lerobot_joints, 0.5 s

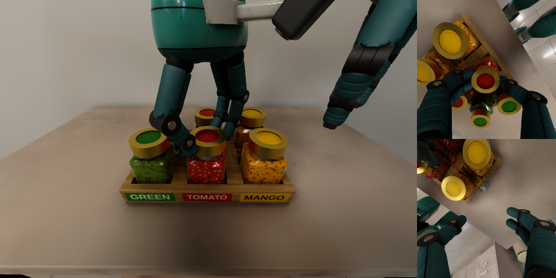R joints 99 67 -80 125 100 -82 124, 356 -161 136, -1 -1 -100, 69 -72 0, 71, tips 0 -45 145, 12 43 147, -12 43 147. L joints 100 37 -81 114 -88 81 -126, 346 2 94, 2 0 -100, -74 67 -2, 39, tips 0 28 145, 12 -28 146, -12 -28 146. Torso joints 482. Base. Head 0 35. Camera 196 0 194, 82 0 -57, 0 -100 0
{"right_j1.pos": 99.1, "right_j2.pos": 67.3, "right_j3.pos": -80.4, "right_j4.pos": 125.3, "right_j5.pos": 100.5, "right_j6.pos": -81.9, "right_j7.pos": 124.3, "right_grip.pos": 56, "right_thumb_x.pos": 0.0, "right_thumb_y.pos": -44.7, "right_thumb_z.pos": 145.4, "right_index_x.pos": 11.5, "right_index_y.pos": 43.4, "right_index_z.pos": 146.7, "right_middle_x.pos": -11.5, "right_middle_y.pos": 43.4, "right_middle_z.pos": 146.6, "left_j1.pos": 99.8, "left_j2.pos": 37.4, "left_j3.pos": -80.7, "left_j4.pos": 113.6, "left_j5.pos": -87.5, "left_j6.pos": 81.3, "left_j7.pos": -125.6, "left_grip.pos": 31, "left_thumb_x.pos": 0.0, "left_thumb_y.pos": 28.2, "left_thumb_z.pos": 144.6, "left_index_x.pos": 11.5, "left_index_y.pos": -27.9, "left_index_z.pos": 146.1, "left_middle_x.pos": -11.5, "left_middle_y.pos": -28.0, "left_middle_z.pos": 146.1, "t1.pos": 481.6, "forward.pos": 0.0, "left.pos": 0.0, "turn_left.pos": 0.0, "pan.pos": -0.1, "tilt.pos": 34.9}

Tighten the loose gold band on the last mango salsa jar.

{"right_j1.pos": 99.3, "right_j2.pos": 67.4, "right_j3.pos": -80.3, "right_j4.pos": 125.3, "right_j5.pos": 100.6, "right_j6.pos": -82.0, "right_j7.pos": 124.3, "right_grip.pos": 57, "right_thumb_x.pos": 0.0, "right_thumb_y.pos": -45.7, "right_thumb_z.pos": 145.2, "right_index_x.pos": 11.5, "right_index_y.pos": 44.2, "right_index_z.pos": 146.5, "right_middle_x.pos": -11.5, "right_middle_y.pos": 44.1, "right_middle_z.pos": 146.6, "left_j1.pos": 99.1, "left_j2.pos": 37.9, "left_j3.pos": -80.6, "left_j4.pos": 113.6, "left_j5.pos": -87.4, "left_j6.pos": 80.9, "left_j7.pos": -167.7, "left_grip.pos": 19, "left_thumb_x.pos": 0.0, "left_thumb_y.pos": -4.6, "left_thumb_z.pos": 130.3, "left_index_x.pos": 11.5, "left_index_y.pos": -0.1, "left_index_z.pos": 136.3, "left_middle_x.pos": -11.5, "left_middle_y.pos": -1.3, "left_middle_z.pos": 136.4, "t1.pos": 481.1, "forward.pos": 0.0, "left.pos": 0.0, "turn_left.pos": 0.0, "pan.pos": -0.1, "tilt.pos": 34.8}
